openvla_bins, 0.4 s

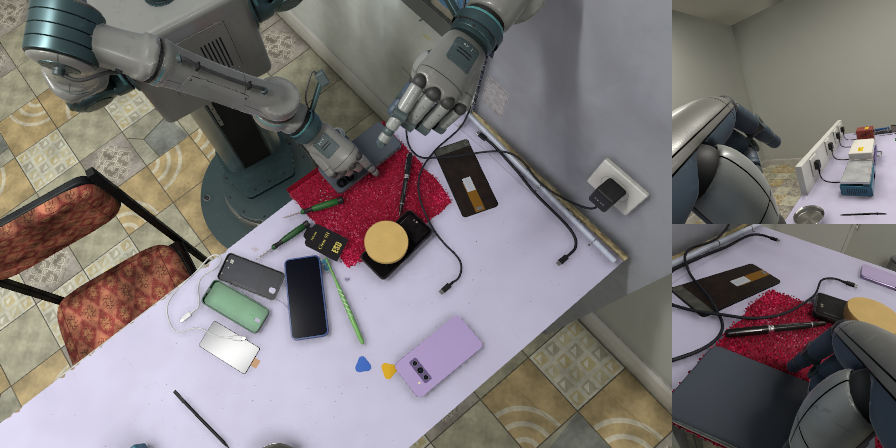R 48 -138 1054, 41 3 91, 62 73 -31, 53, tips 15 -3 122, 15 97 121, 6 34 81, -8 30 72, -18 31 65. L 69 -129 662, -56 59 58, 23 -56 79, 55, tips 15 3 122, 15 -97 120, 6 -37 87, -9 -31 78, -19 -32 71. Camera 971, -11 -33 -94

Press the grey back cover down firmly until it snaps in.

127 127 125 127 128 128 150 128 128 128 128 128 128 128 129 130 128 129 132 127 129 130 128 128 128 128 128 128 151 128 128 128 128 128 128 128 128 128 128 128 128 128 128 128
